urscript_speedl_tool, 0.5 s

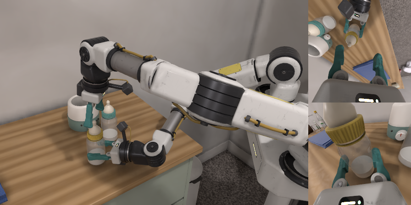R -160 601 673, -96 16 23, 23 0 97, 56. L -149 442 638, -11 99 4, -20 2 -98, 71. Camera 1531, 2 53 85, 100 -4 0

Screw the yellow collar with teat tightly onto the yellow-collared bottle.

speedl(in_tool([0.022, 0.018, 0.141, -0.01, 0.00, 0.01]), a=5) # right
rq_move(88) # right
speedl(in_tool([-0.005, 0.048, -0.034, 0.03, -0.17, 0.00]), a=5) # left
rq_move(0) # left
